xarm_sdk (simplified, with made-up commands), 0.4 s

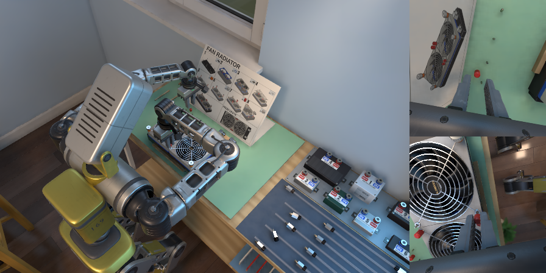R 354 51 895, 0 0 -100, -100 4 0, 11. L 609 178 844, 0 0 -100, -100 4 0, 24. Base. Camera -138 -571 1938, 46 41 -79, 66 -75 0
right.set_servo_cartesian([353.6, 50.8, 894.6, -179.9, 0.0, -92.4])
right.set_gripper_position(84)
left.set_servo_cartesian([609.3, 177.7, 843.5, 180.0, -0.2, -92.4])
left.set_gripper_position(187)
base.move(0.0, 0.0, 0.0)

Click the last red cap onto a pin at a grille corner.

right.set_servo_cartesian([354.0, 51.1, 877.9, -179.9, 0.0, -92.4])
right.set_gripper_position(0)
left.set_servo_cartesian([610.3, 177.6, 812.6, 180.0, -0.2, -92.4])
